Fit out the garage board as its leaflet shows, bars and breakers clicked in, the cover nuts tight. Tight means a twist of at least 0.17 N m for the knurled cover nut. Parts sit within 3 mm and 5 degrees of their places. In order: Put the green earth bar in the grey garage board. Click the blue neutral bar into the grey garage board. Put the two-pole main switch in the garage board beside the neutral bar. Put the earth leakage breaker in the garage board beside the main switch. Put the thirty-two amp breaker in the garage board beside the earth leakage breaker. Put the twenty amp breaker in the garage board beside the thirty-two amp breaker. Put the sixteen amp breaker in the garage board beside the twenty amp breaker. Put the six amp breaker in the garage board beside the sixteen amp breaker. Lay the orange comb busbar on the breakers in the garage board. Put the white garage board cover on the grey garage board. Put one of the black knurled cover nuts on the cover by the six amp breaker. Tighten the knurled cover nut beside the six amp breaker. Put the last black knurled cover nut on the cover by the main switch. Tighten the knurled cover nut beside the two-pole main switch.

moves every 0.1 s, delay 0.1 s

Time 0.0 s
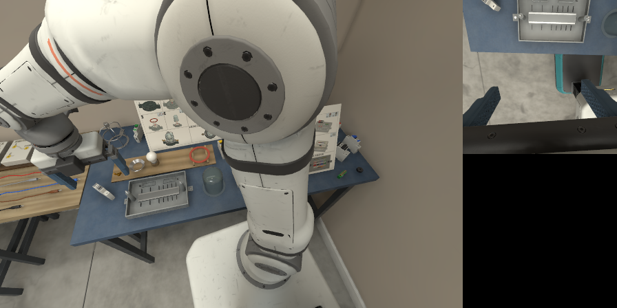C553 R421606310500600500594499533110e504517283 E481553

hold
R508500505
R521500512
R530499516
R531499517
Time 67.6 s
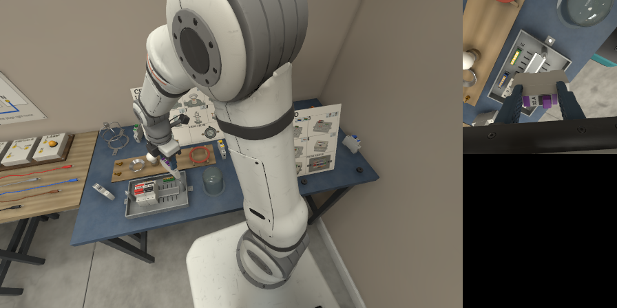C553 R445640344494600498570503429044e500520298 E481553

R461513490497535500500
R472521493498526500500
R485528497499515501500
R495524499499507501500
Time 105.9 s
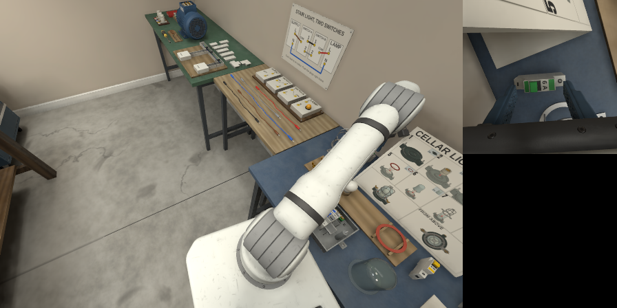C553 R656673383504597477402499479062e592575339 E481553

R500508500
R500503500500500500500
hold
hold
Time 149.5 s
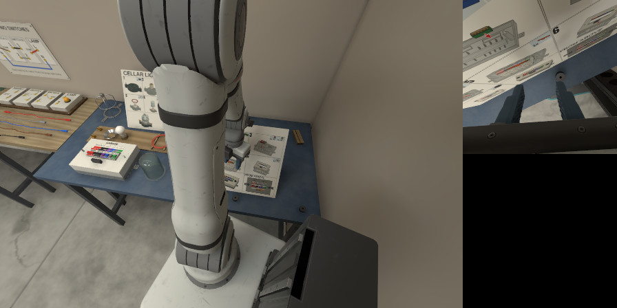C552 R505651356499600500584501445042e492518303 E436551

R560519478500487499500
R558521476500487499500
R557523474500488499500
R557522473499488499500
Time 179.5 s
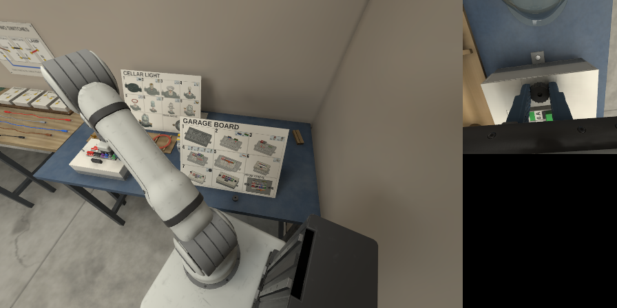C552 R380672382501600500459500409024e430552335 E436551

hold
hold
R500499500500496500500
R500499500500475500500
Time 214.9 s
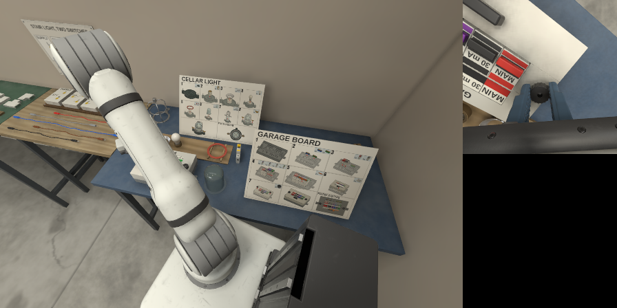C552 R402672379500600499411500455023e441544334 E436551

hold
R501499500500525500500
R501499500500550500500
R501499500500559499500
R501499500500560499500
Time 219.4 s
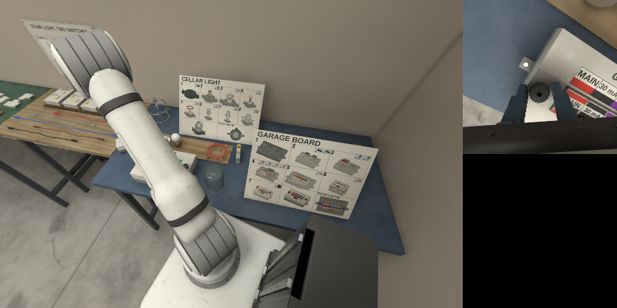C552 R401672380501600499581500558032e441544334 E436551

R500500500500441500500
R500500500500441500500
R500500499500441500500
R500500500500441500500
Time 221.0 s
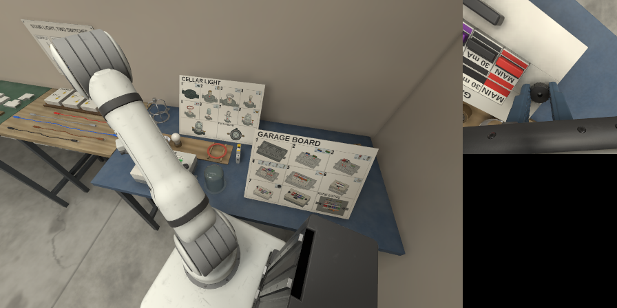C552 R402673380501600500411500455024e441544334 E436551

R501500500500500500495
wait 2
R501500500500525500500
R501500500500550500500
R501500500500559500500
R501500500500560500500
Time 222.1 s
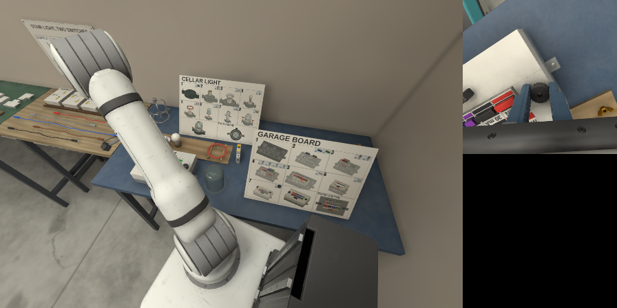C552 R401673380500600500429500571024e441544334 E436551

R501500500500559500500
R501500500500559500500
R502500500500560499500
R501500500500560499500
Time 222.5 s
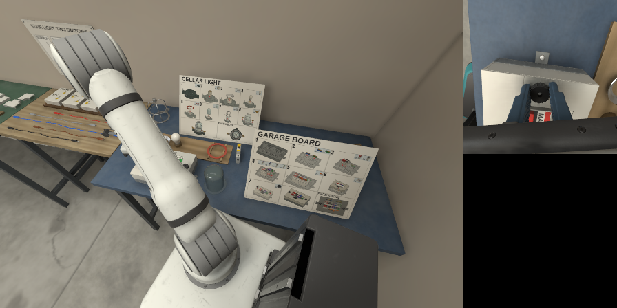C552 R401673380500600500511500599023e441544334 E436551

R501500499500559500500
R500500500500559500500
R500500500500559500500
R500500500500559500500
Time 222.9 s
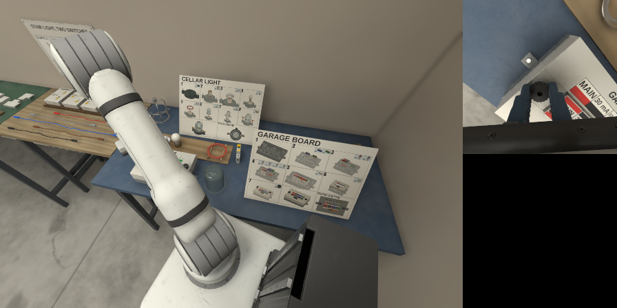C552 R402673379501600499585500553022e441544334 E436551

R501500501500559500500
R501500501500559500500
R501500501500559500500
R501500501501559499500
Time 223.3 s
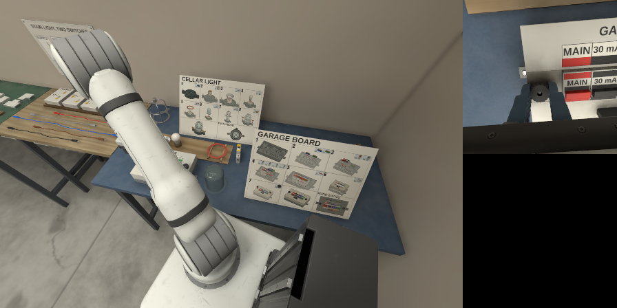C552 R401673380500600499590499457022e441544334 E436551

R501500500501559499500
R502500500500559500500
R502500500500559500500
R502500500500560500500
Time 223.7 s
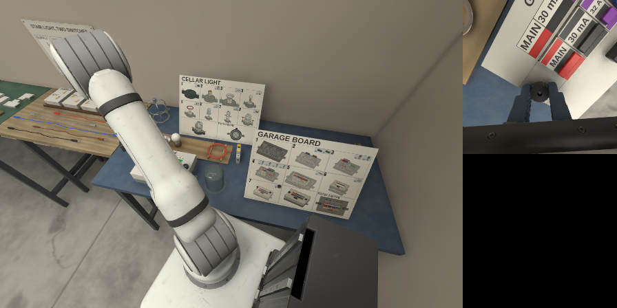C552 R401673380500600500523499403022e441544334 E436551

R502500500500560499500
R502500499500555499510
R502500499500534499500
R501499499500512500500
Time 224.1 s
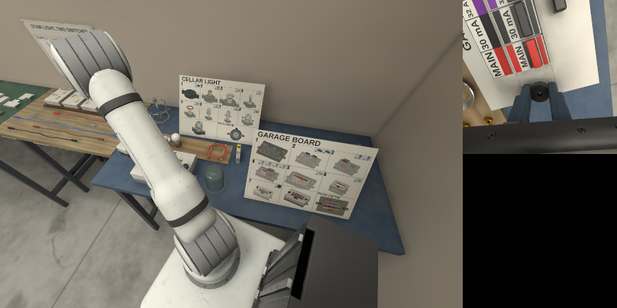C552 R401673380500600500450500414024e441544334 E436551

R500499500
R500500500500496500500
R500500500500475500500
R500500500500453500500
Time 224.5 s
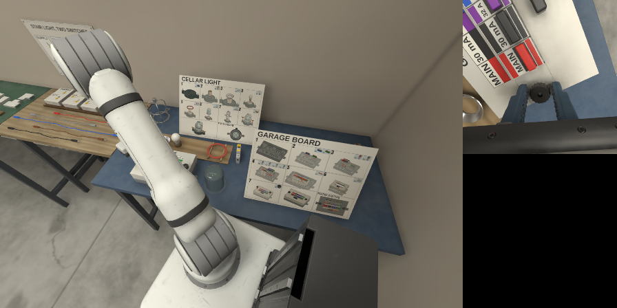C552 R402673379500600500447500415032e441544334 E436551

R500500500500443500500
R500500500500441500500
R500500500500441500500
R500500500500441500500
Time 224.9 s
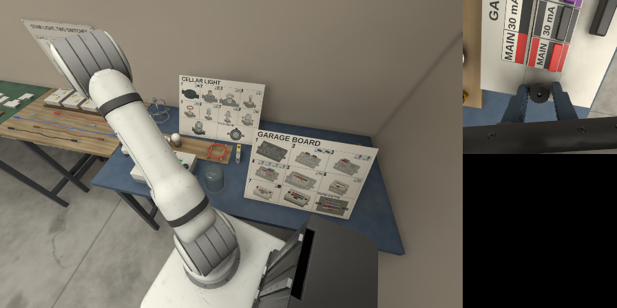C552 R402673380501600500517500402032e440544334 E436551

R500499500500441500500
R500499500500441500500
R500500500500440500500
R500500500499440500500
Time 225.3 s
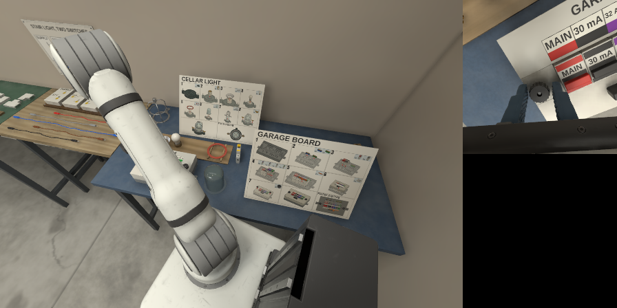C552 R401673380501600500592499462032e440544334 E436551

R501500500499441500500
R501500500500441500500
R500500500500441500500
R500499500500441500500
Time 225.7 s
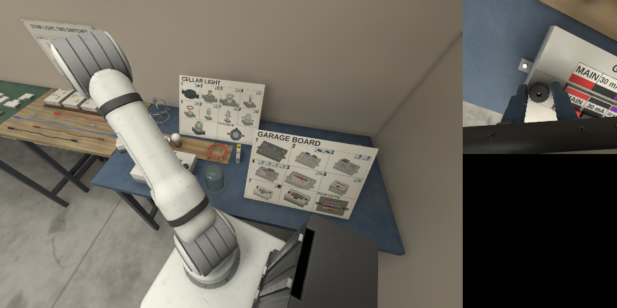C552 R402673380501600500592499539032e440544334 E436551

R500500500500441500500
R500500500500441500500
R500500500500441500500
R500499500500445500487
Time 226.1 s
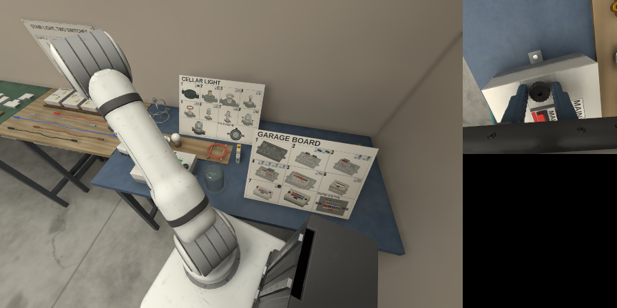C552 R402673380501600500528500596032e440544334 E436551

R500499500500466500500
R500500500500488500500
hold
hold
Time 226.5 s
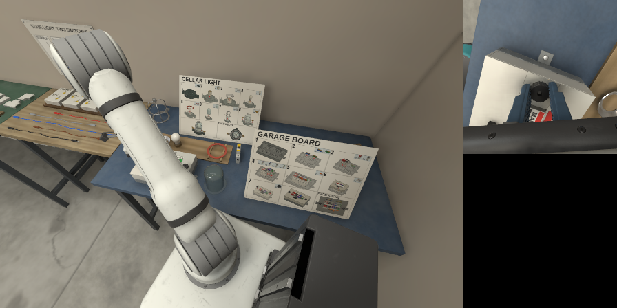C552 R401673380501600500475500597023e440544334 E436551

R500500499500500500496
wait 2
R500500499500525500490
R500500499500549500500
R500500499500558500500
R500500500500558500500
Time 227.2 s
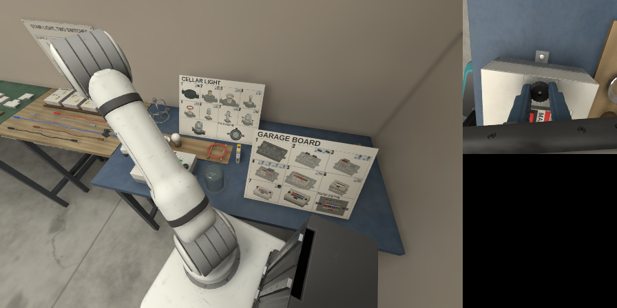C552 R402673380501600500521500598022e440544334 E436551

R500500500500558500500
R500500500500558500500
R500500500500558500500
R501500500500556500500
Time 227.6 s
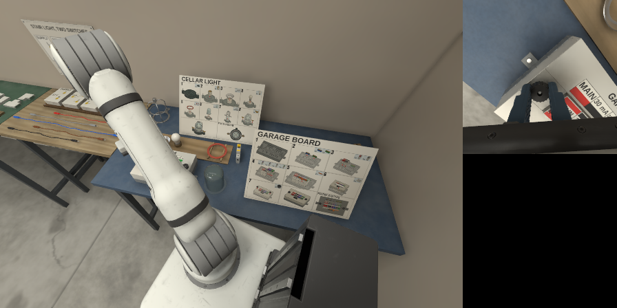C552 R401673380500600500583500555022e440544334 E436551

R501500500500545500500
R501500500500533500500
R501500500500525500500
R501500500500522500500
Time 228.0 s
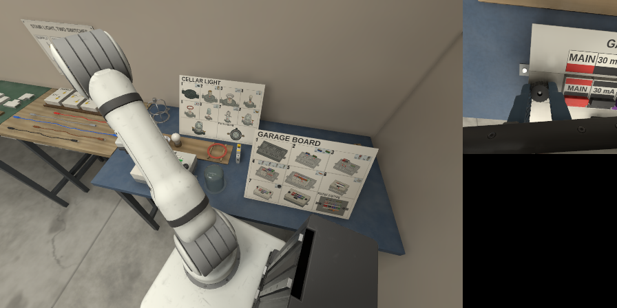C552 R401673379500600500600500490022e441544334 E436551

R501500500500521499500
R501500500500521499500
R501500500500521500500
R501500500500521499500
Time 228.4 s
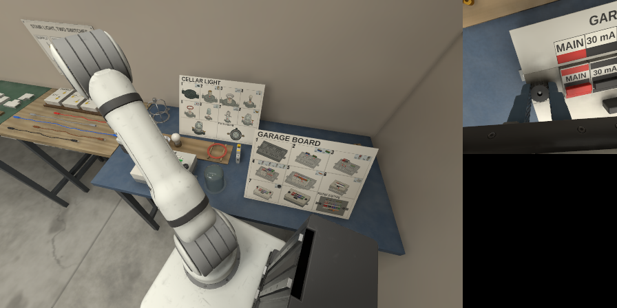C552 R401673379500600500589500455022e441544334 E436551

R501500500500521499500
R501500500500521500500
R501500500500521499500
R502500500500521499500
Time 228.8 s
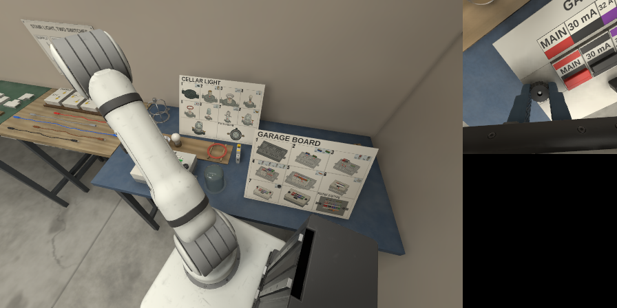C552 R401673380500600500570500429022e441544334 E436551

R502500500500521499500
R502500500500520500500
R502500500500516500500
R502500500500511500500
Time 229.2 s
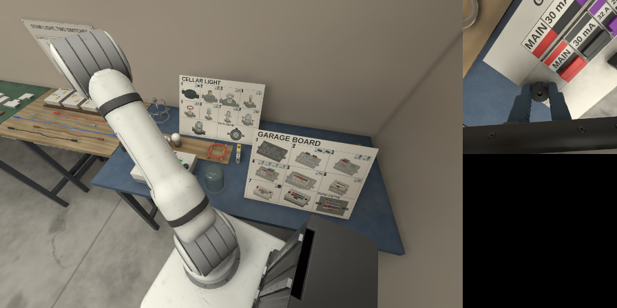C552 R401673380500600500550500413022e441544334 E436551

R501500500500500500500
R501500500500496500500
hold
hold
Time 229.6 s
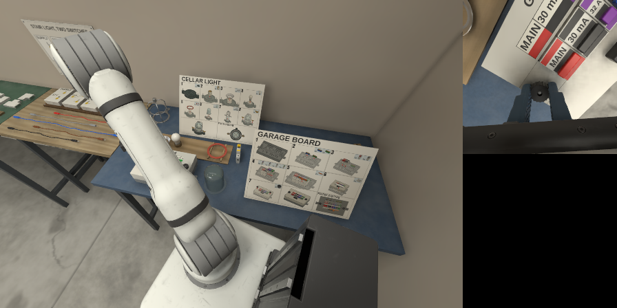C552 R401673380500600500544500410022e441544334 E436551

hold
R500500500500511500500
R500500500500521500500
R500500500500517500500
R500500500500507500510
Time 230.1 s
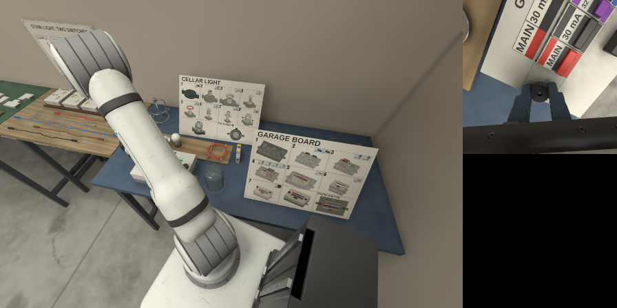C552 R401673380500600500531500405022e440544334 E436551

hold
R500499500500502500500
R500499500
hold
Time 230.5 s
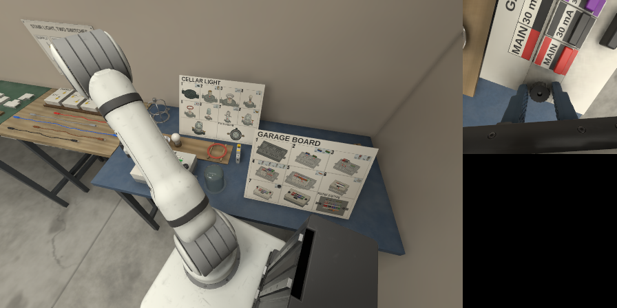C552 R401673380500600500525500403032e441544334 E436551

hold
R500494500
R501487500500500500528
R501475499
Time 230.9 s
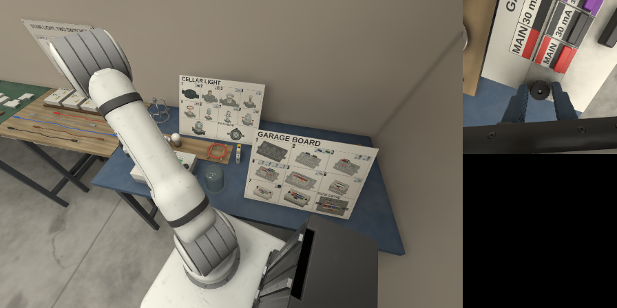C552 R401670380500600500525500403032e442542333 E436551

R502464497
R505455494
R509453489
R514462484
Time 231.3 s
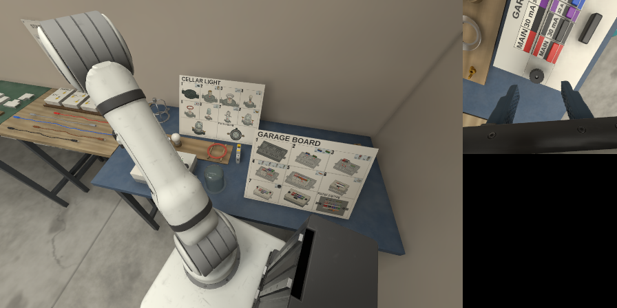C552 R403654378500600500525500403060e447536327 E436551

R516475482
R513488485
R509496490
R504500495
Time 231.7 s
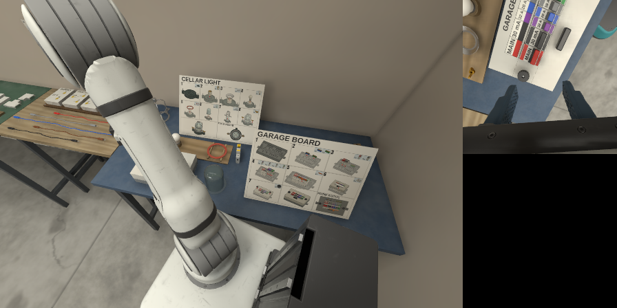C552 R409645370500600500525500403060e455527317 E436551

R501500499
hold
hold
hold
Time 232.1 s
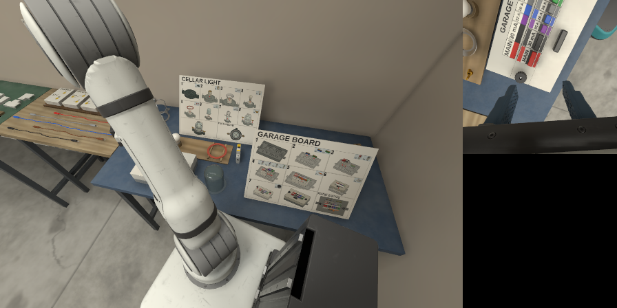C552 R409645370500600500525500403060e455527317 E436551

hold
hold
hold
hold
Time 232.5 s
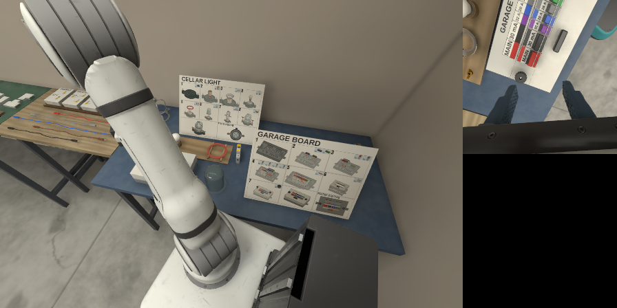C552 R409645370500600500525500403060e455527317 E436551

done
